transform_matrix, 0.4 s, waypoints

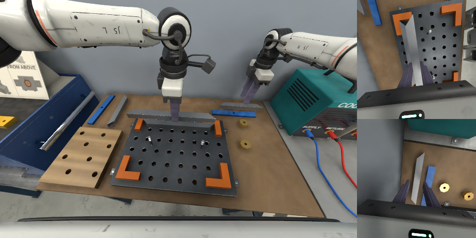R 620 -338 921, 1 0 -100, -100 9 -1, 45. L 439 11 991, 1 0 -100, -100 8 -1, 25. Base. Head 0 50. Camera 148 0 1317, 64 0 -77, 0 -100 0
right matrix: -0.091 -0.996 0.006 0.620 -0.996 0.091 -0.004 -0.338 0.004 -0.006 -1.000 0.921; gripper: 0.045
left matrix: -0.080 -0.997 0.008 0.439 -0.997 0.080 -0.001 0.011 0.001 -0.009 -1.000 0.991; gripper: 0.025
base: 0.000 0.000 0.000
head: 0.001 0.872

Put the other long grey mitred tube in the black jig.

right matrix: -0.091 -0.996 0.007 0.620 -0.996 0.091 -0.005 -0.338 0.004 -0.008 -1.000 0.921
left matrix: -0.081 -0.997 -0.003 0.297 -0.997 0.081 0.001 0.001 -0.001 0.004 -1.000 0.986; gripper: 0.000
